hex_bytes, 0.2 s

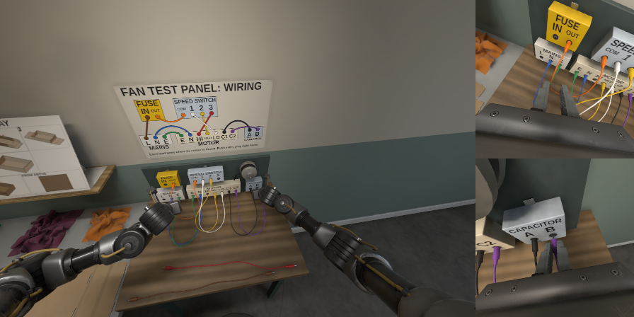R 118 715 566, -11 71 70, 99 0 15, 10. L -291 589 388, -24 71 66, 94 0 35, 21. Base. Head 0 40. Camera 1642, 0 64 77, 100 0 0

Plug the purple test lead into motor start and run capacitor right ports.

805802804800800800FFA800800800800800800CDF800800800800800
